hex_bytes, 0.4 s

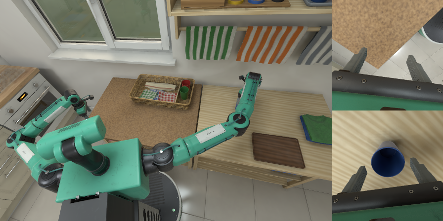R 463 918 720, 0 100 0, 87 0 49, 92. L -655 854 626, 0 100 1, 31 1 -95, 84. Base. Camera 1038, -9 80 59, 99 11 0

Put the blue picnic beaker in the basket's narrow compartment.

7FF80F9768097F98003638008008008008008003C2800800800
